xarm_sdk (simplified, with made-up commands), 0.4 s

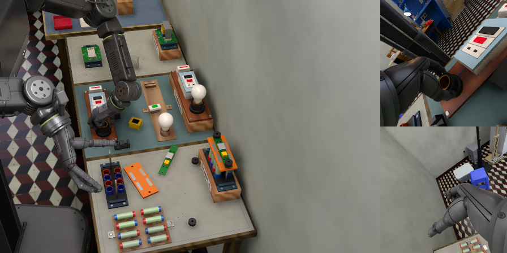R 426 -428 530, 92 0 -39, -19 -88 -43, 81, tips 13 -10 103, 18 89 104, 3 90 105, -11 90 102, -24 88 86. L 311 159 41, 0 -1 -100, 100 10 0, 40, tips 15 -10 104, 21 -63 105, 6 -63 105, -8 -36 47, -18 -35 42. Base. Camera 565 -1099 1339, 3 70 -71, 100 2 6
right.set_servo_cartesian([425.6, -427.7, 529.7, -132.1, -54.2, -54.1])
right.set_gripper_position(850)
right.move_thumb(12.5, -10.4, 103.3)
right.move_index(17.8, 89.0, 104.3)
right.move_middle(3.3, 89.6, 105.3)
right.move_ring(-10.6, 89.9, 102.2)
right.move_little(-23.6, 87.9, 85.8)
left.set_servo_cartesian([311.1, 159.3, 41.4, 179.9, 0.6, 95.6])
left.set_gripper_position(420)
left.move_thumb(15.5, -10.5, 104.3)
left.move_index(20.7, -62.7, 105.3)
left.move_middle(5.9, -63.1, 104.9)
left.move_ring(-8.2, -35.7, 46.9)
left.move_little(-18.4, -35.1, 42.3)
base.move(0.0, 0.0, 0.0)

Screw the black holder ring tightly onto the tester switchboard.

right.set_servo_cartesian([425.2, -429.5, 529.0, -131.9, -54.1, -54.1])
left.set_servo_cartesian([313.0, 159.2, 42.0, 180.1, 0.1, 73.2])
left.set_gripper_position(266)
left.move_thumb(12.2, -35.4, 99.3)
left.move_index(19.0, -52.1, 103.3)
left.move_middle(4.7, -52.4, 101.9)
left.move_ring(-8.3, -35.9, 46.8)
left.move_little(-18.1, -35.2, 42.2)
base.move(0.0, -0.2, 0.0)
